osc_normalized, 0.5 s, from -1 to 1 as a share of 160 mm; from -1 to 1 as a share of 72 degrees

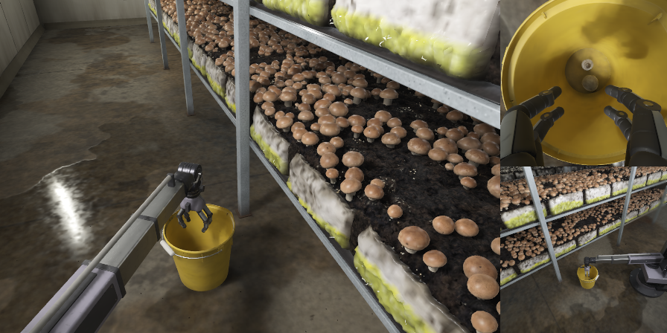R 863 122 263, 0 0 -100, 13 -99 0, 65, tips 18 -40 146, 18 40 147, -18 41 147, -18 -40 147. Camera 17 -509 1193, 76 36 -54, 42 -91 0

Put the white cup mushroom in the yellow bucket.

[0.000, -0.002, 0.311, 0.000, 0.000, 0.000, -0.02, 0.000, 0.000, 0.000, 0.000, 0.000, 0.000, 0.000, 0.000, 0.000, 0.000, 0.000, 0.000]
